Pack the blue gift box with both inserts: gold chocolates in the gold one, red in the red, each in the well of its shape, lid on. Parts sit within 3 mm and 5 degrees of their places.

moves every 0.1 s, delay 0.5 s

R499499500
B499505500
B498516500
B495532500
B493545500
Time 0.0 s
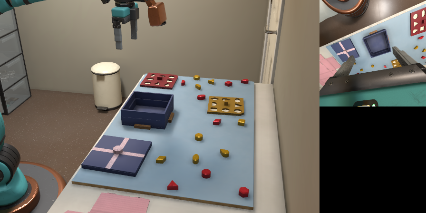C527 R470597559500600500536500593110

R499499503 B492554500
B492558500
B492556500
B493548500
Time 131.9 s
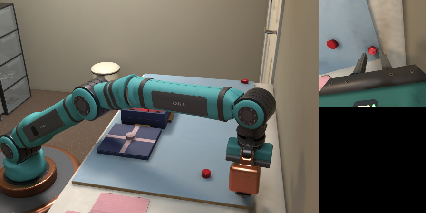C527 R555661446500600500595500468036

R499498503
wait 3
R499503501
R498508501500499500500
R498512501
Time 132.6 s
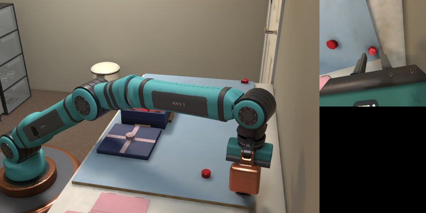C527 R555661446500600500595500468036

R498512501
R499510501
R499506501499500499497
hold
hold
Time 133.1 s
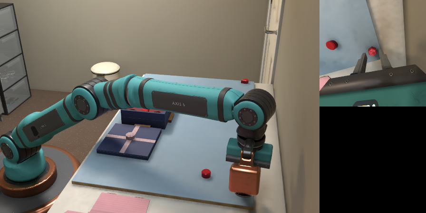C527 R555663446500600500595500468036

R500498501500500500497
R500499501
R500499501500500500497
hold
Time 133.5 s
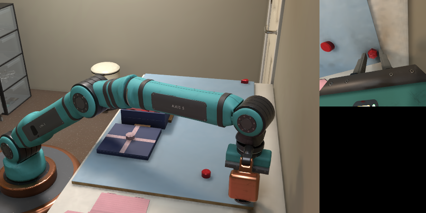C527 R555667446500600500595500469033

R499497502500500500497
hold
R499499501
R499498501
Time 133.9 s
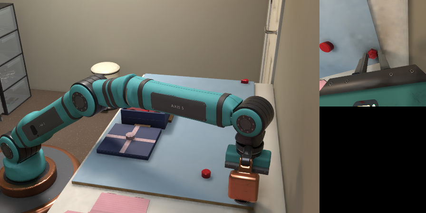C527 R555667446500600500595500469027

R499492501
R498485504500500500497
R493475512
R486467523500499500500
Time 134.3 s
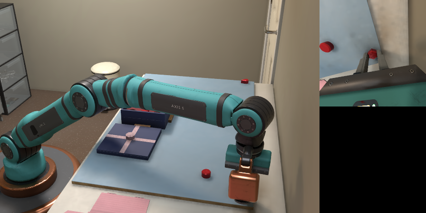C527 R555667446500600500595500469025

R476462538
R469462551499498500500
R463468561
R460476567500498500500
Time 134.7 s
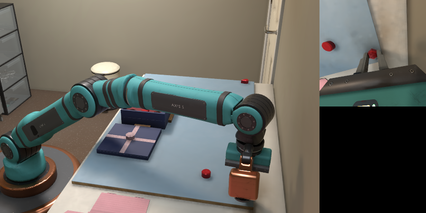C527 R555664447500600500595500469025

R458485570
R457493571500498500500
R456496571500498500500
R456498572500498500500
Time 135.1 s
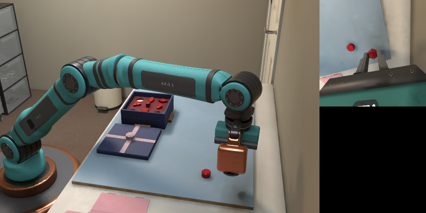C527 R546652462500600500595500470025

R456498571500498500500
R456499572
R457499571500498500500
R457500571
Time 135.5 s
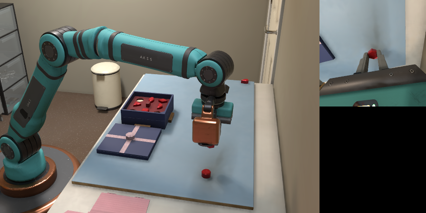C527 R532649485500600500596500472025

R457500571501498500500
R457500570501498501500
R459500566
R464500559500498500500
